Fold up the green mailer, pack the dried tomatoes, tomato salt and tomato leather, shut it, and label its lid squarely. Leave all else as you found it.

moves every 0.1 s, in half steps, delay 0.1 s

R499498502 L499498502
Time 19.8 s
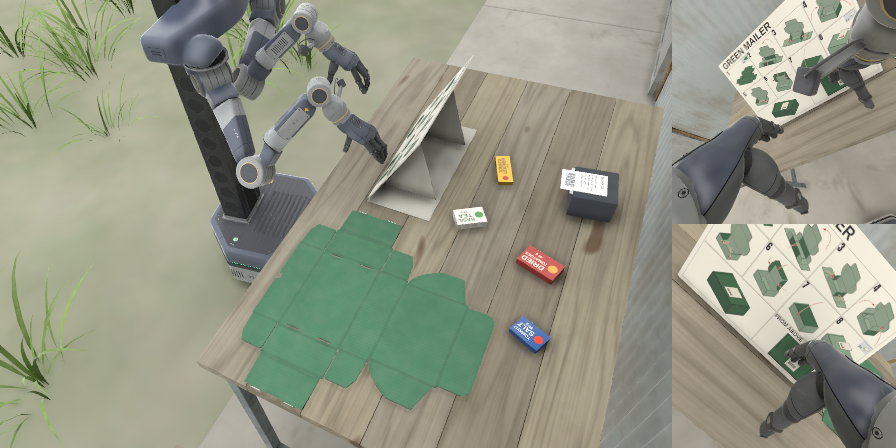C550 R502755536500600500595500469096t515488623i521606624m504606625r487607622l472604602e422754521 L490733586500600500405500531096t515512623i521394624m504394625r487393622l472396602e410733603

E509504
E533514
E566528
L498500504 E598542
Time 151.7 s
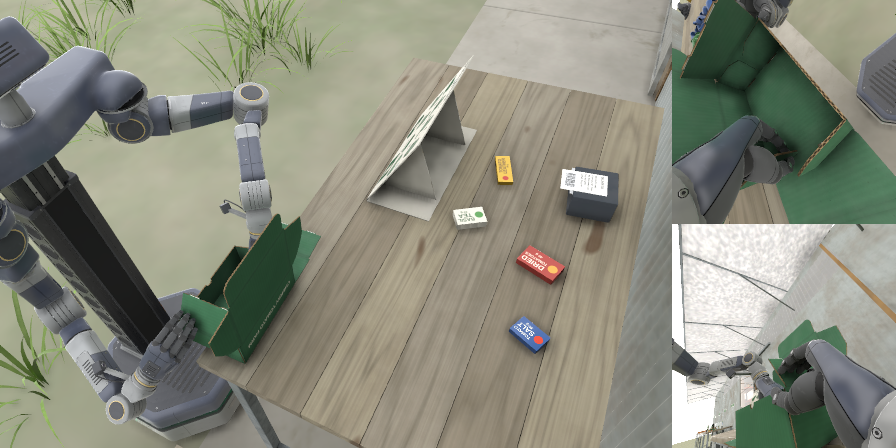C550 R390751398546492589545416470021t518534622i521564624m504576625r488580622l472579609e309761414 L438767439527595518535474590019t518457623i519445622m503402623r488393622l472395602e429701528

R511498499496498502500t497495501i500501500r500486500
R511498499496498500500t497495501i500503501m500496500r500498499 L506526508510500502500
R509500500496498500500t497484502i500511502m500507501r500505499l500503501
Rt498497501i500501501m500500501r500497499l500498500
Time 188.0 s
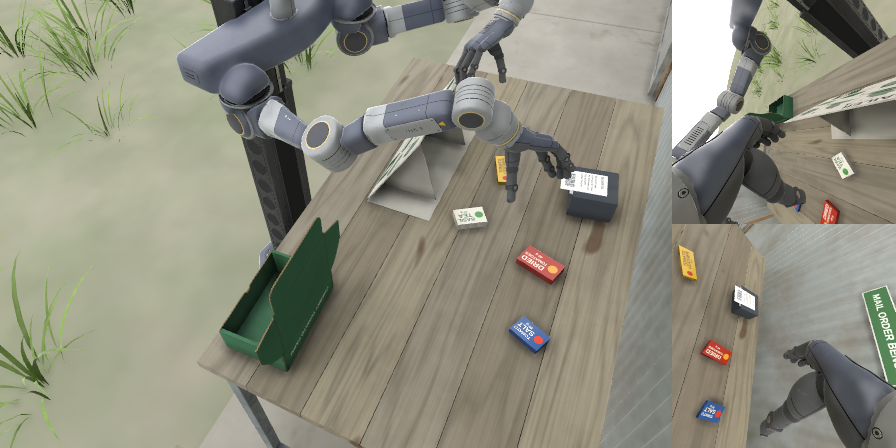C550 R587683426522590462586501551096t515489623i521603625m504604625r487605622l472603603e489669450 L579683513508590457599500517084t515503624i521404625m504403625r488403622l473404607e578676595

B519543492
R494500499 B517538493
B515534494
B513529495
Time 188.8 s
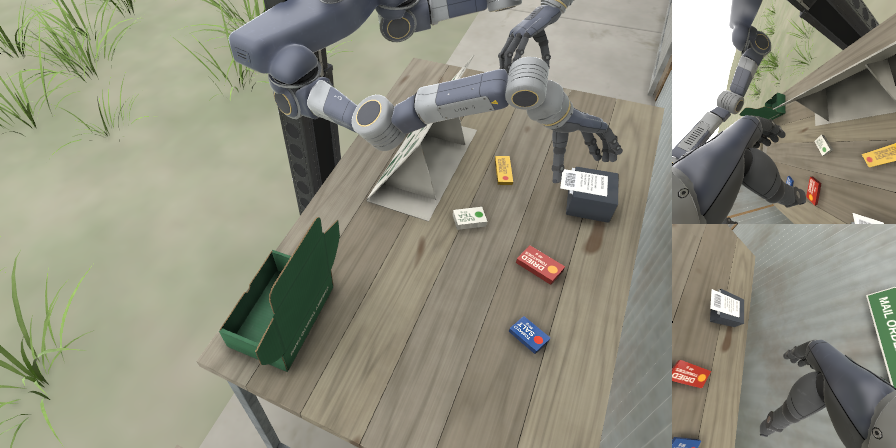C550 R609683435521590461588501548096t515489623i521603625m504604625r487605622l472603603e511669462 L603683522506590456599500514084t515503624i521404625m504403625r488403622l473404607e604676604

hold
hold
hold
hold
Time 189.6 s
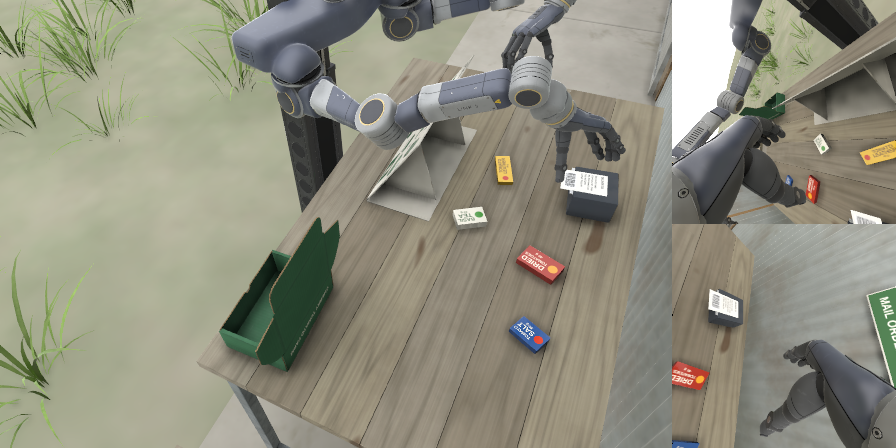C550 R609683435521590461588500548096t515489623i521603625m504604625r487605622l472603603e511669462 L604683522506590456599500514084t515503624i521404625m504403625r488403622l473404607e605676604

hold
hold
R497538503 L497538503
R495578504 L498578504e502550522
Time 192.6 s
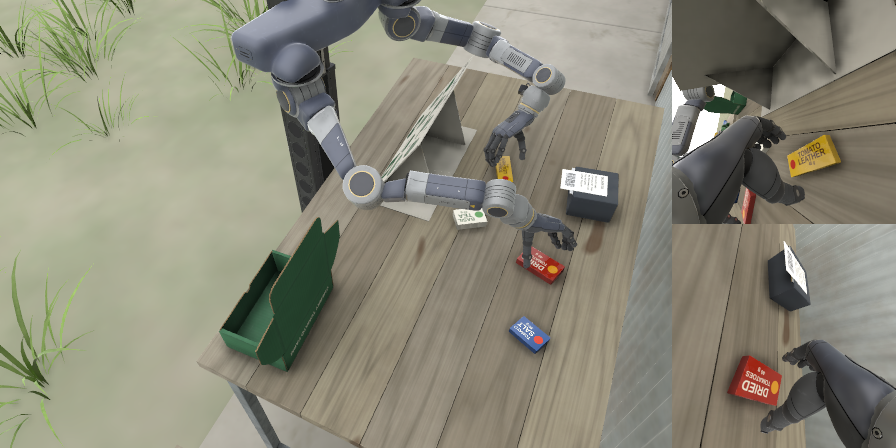C550 R608762438521590462587500549088t515494625i521596627m504599625r487601622l472599605e500715459 L604762524506590457599500514074t515498624i521410625m504408625r488408622l473410609e596720615

R497532503t500504500m500495500r500496500 L498534501t500495500i500505500m500505500r500505500l499504500e496510495
R497526503t500503500i500506498m500495500r500496500l500503498 L498528501t500495500i500505500m500505500r500505500l500504500e499506496
R497514500t500504500i500509498m500495500r500496500 L498514501t500495500i500505500m500505500r500505500l500504500
Rt500504500m500495500r500496500l500504498 Lt500495500i500505500m500505500r500505500l500505500
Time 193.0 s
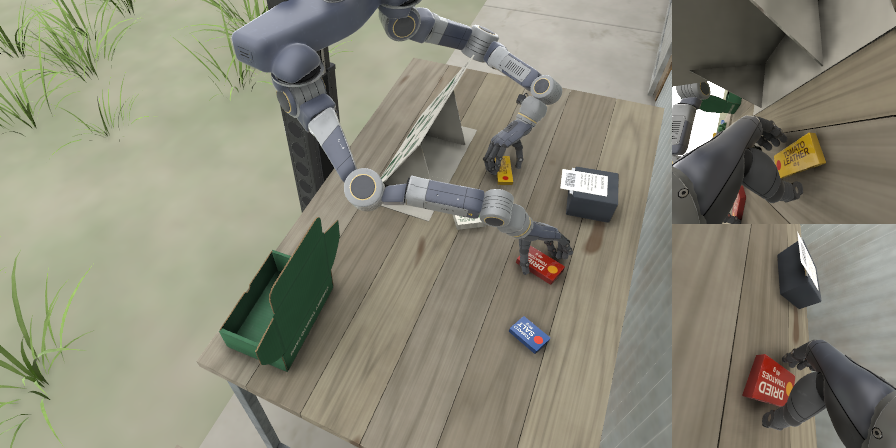C550 R608768438521590462587500548080t515499625i521597627m504592625r487596622l472601604e501718461 L604769524506590457599500514062t515492624i521416625m504414625r488414622l473416609e595722615

Rt500504500m500495500r500496500l500503499 Lt500496500i500505500m500505500r500505500l500505500
Rt500504500m500495500r500496500l500502499 Lt500496500i500505500m500505500r500505500l500504500
Rm500495500r500495500 Lt500496500i500505500m500505500r500505500l500504500
Rt500504500m500495500r500495500 Lt500496500i500505500m500505500r500505500l500505500
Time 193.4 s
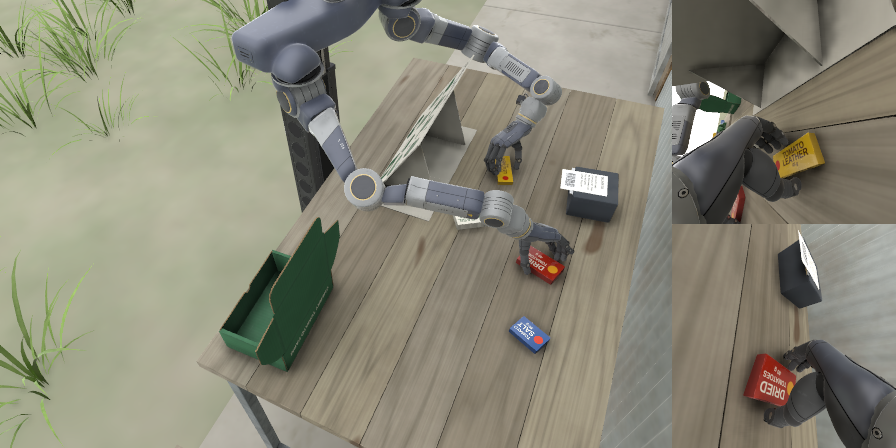C550 R608768438521590462587500549075t515504625i521602625m504586625r488591622l472603603e501718461 L604769524506590457599500514051t515487624i521422625m504421625r488421622l473422609e595722615

Rm500495500r500495500 L497500500t500496500i500505500m500505500r500505500l500504500
Rt500503500m500495500r500495500 Lt500496500i500505500m500505500r500505500l500504500
Rt500503500m500495500r500495500 Lt500496500i500505500m500505500r500505500l500505500
Rt500501500i500501500m500499500r500502500l500499501 Lt500496500i500505500m500502500r500505500l500505500
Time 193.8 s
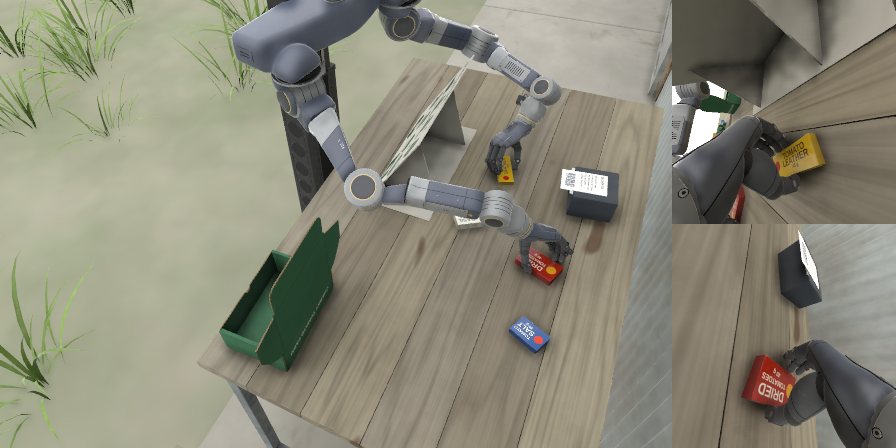C550 R608768438521590462587500549070t516507625i521602625m504581626r488584622l472602603e501718461 L603769524506590457599500514041t515483625i521428625m504427626r488428622l473428609e595722615

Rt500506500i500498501 Lt500498500i500501500r500505500
Rt500511500i500496501m500498499 Lt500493499i500502499m500501499
Rt500512499i500495501m500497499l500501500 Lt501488498i500505499m500503499
Ri500496501m500494499 Lt501487498i500506499
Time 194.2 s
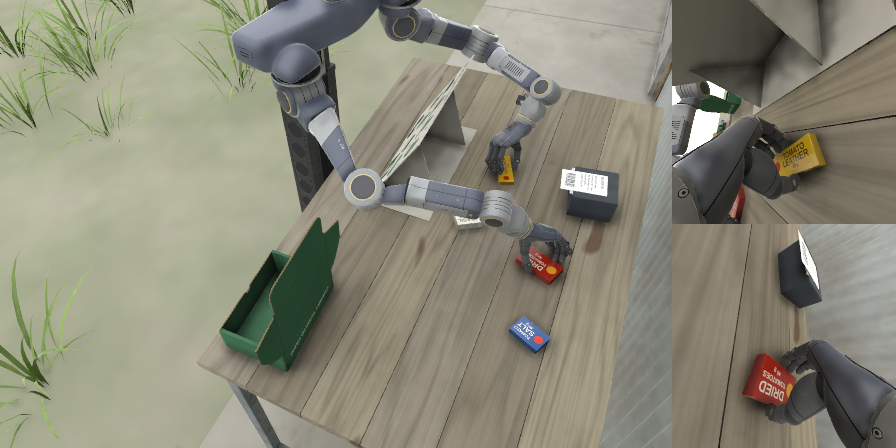C550 R608768438521590462587500549064t516511625i521596627m504583625r488588622l472602604e501718461 L604769524506590457599500514039t515482624i521428625m504426625r488432622l473430609e595722615

Rt499508499i500499500m500491499r500498500 Lt501487498i500508499m500505499r500501500
Rm500490499l500499501 Lm500506499r500502500l500502500
Ri500501500r500498500
Rt499508499i500502499
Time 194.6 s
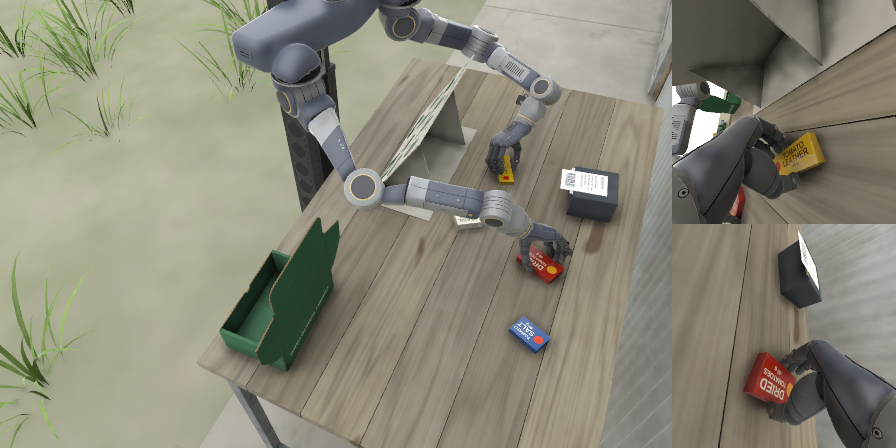C550 R608768438521590462587500549060t516512624i521591628m503582626r488586622l473600605e501718461 L603769524506590456599500514038t515481624i521429626m504427625r488433622l473432609e595722615

Rr500499500l499501500
R497500503500502500500i500500499m501490498r500498500
Rt498509499 L498500501
Ri500499500l500499501
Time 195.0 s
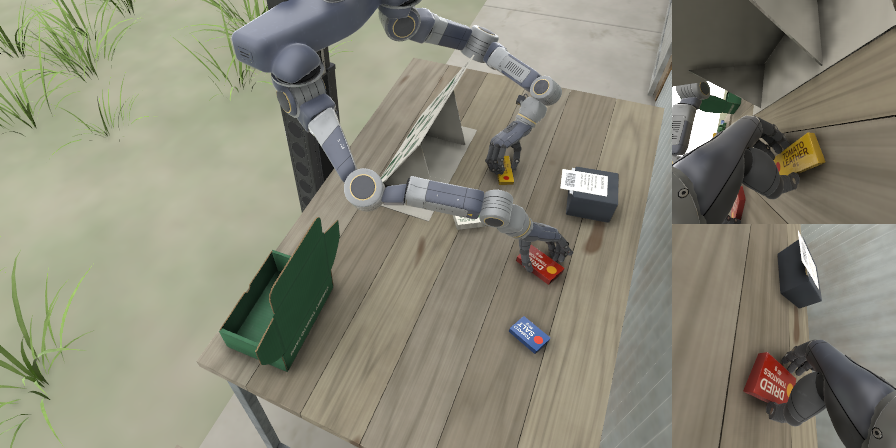C550 R608768438521590461588500548061t516512624i521592627m504582626r488584622l472600605e500718460 L603769524506590456599500514038t515481624i521429626m504427625r488434622l473432609e595722615

R497498500
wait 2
Rt499510500r500499500l500502499
hold
Le492518491
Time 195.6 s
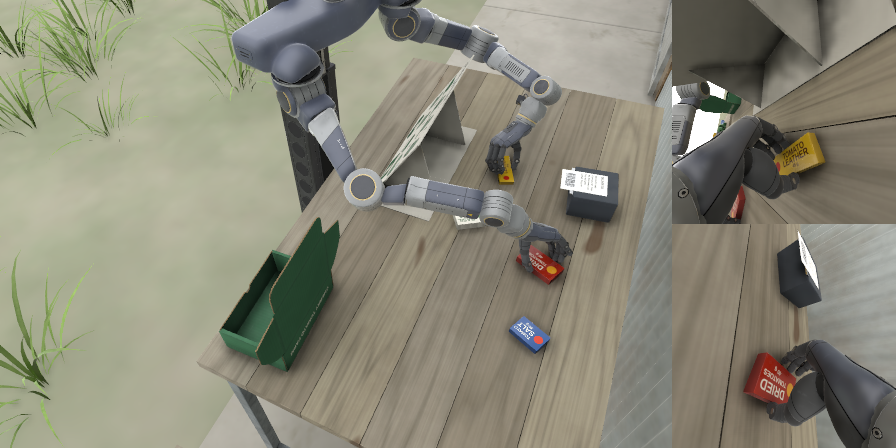C550 R608768438521590461588500548060t516512624i521592627m504582626r488583622l472601604e501718460 L603769524506590456599500514038t515481624i521429626m504427625r488434622l473432609e595722615

Le486530486
R498486501e501488494 L498488501e490520488
R497452503e500476487 L497456500
R494420502500498500500e496468483 L497426500500496500500
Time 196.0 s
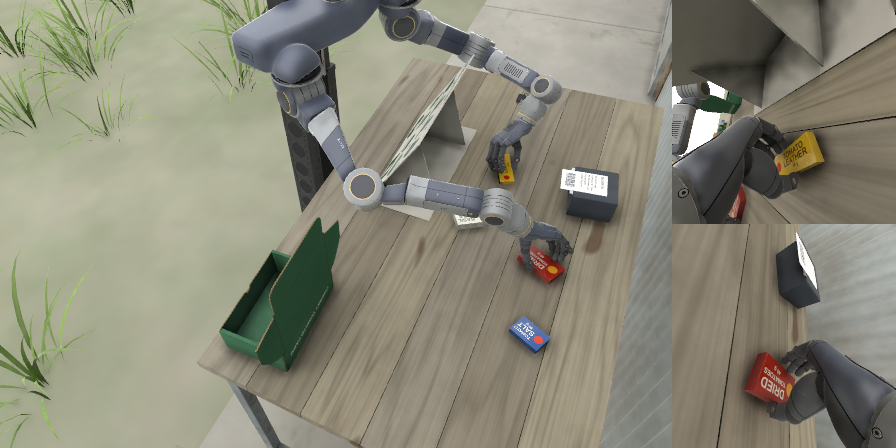C550 R608764438521590461588500548050t515519624i521592627m504575624r488583622l472601604e500716459 L604765524506590457599500514037t516481624i521429626m504428625r488434622l473432609e593725614

R491404505t501508498i500497499m500495500r500497500e495462481 L494408502500488500500
R487398506500498500500t501507498i500496499r500496500e495458481 L491402505500480500500
R489428506t500500501i500503499m500497502r500495500l500497501e498470488 L493432504500484500500
R494472502500498500500t500498502i500500499m500497501r500495500e503488497 L496474501500492500500
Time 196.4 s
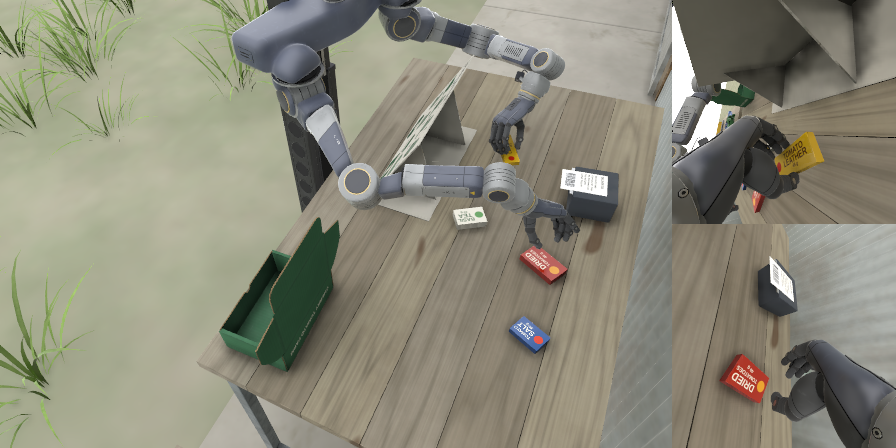C550 R606744439522590462587500549039t515526623i521589626m504570625r488579622l472600605e498708455 L603747525511590458597500525037t516481624i521429626m504428625r488434622l473432609e596720617

Rt500498501m500496500r500495500l500499501e504498502 L499498498500498500500
Rt500502500m500495500r500495500l500498501
Ri500496500m500495500r500495500l500491504
Rt500502500i500495500m500496500r500495500l500501500
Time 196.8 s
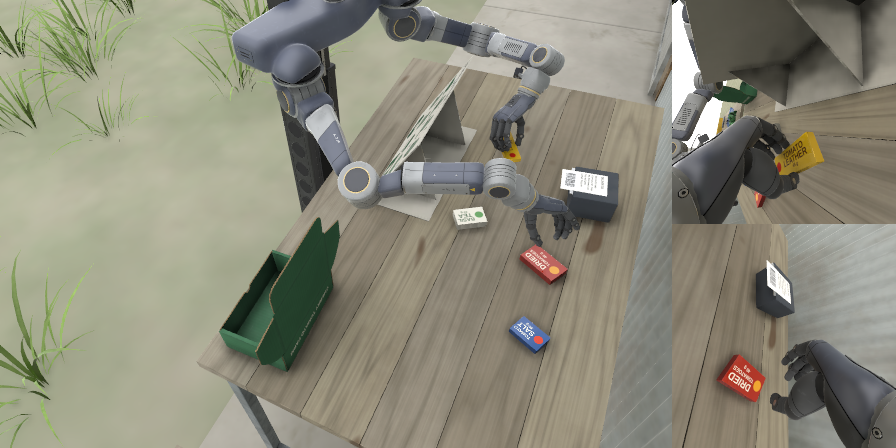C550 R606744439522590462587500550037t515525624i521588625m504565625r488573622l472596607e498708455 L603747524511590458597500526037t516481624i521429626m504428625r488434622l473432609e596720617

Rt500502500m500495500r500495500l500497501
Rt500502500i500496500m500495500r500495500l500493502 Lt499487498i499508498m500504499
Rt500502500i500495500m500495500r500495500l500495502
Rt500502500i500495500m500495500r500495500l500496500
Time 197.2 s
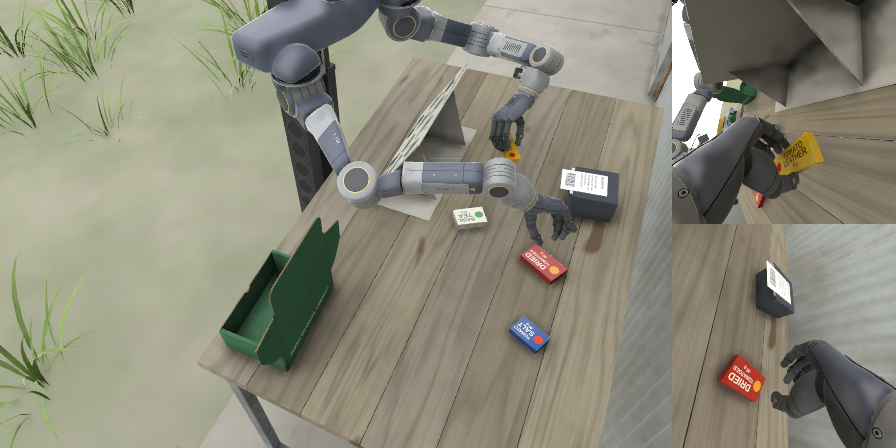C550 R606744439522590462587500550028t515527624i521582625m504559625r488566622l473587610e498708455 L603746524511590458597500526037t515480624i521429626m504428625r488434622l473432609e596720617

Rt500503500i500495500m500495500r500495500l500499499
Rt500503500i500495500m500495500r500494500l500499499
Rt500503500i501495500m500495500r500494500
Rt500503500i501495500r500494500l499503498
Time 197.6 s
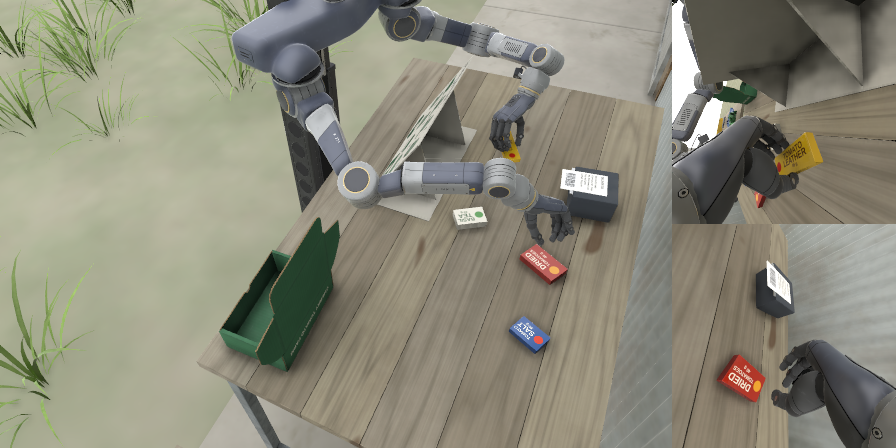C550 R606744439522590462587500550019t515530624i521576625m504553625r488560622l473583611e498708455 L603746524511590458597500526037t515480624i520429625m504428625r488434622l473432609e596720617

Rt500503500i500495500r500494500l499503498
Rt500504500i500495500r500494500l499508498
Rt500504500i500495500r500495500
Rt500504500i500495500
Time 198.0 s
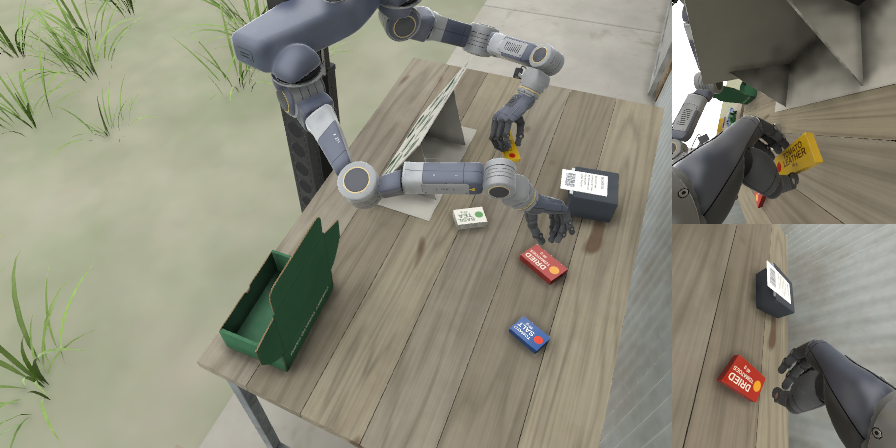C550 R606744439522590462587500550011t515534624i521569626m504551625r488553622l472588610e498708455 L603746524511590458597500526037t515480624i520429625m504428625r488434622l473432609e596720617

Rt500504500i500495500
Rt499504500i500495500
Rt499504500i500494500
Rt500504500i500494500
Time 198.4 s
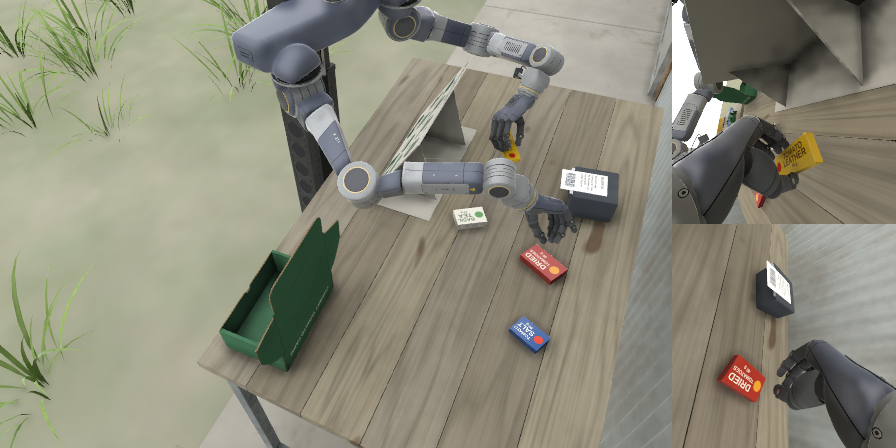C550 R606744439522590462587500550003t515539624i521563626m504551625r488551622l472590609e498708455 L603746524511590458597500526037t515480624i520429625m504428625r488434622l473432609e596720617

R498500501t500490500i500502500m500513500r499512500l501477501
R500506500500498500500t500481500i500512500m500522501r498520500l501486501
R500512500t500474500i500521500m500523500r499527500l500501499
R500512500500498500500t500472500i500525500m500528500r500526500l499515499
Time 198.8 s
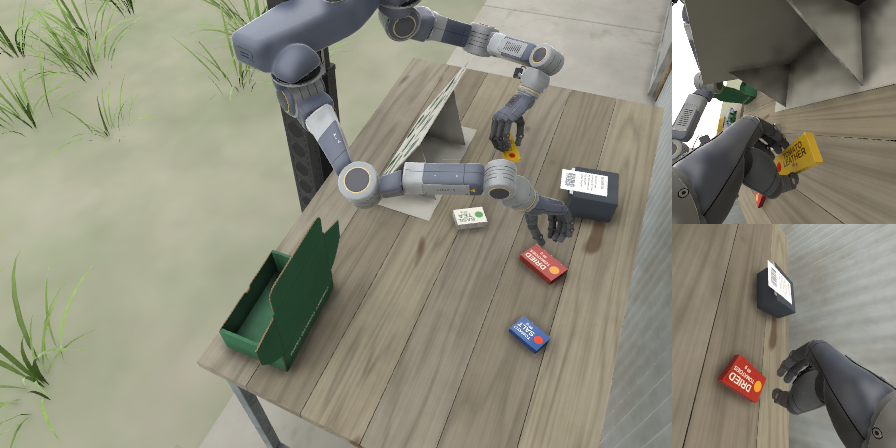C550 R607746439522590462586500551041t515519625i521576626m504573626r486575622l472581610e499708455 L603746524511590458597500526037t515480624i520429625m504428625r488434622l473432609e596720617

R500512500t500472499i500526499m500528499r501528499l500521495
R500512500500498500500t500479500i500518500m500525499r501521499l500517494
R500512500t500486499r501514499l501509496
R501512502502498499500i500505500r500507500l500507497
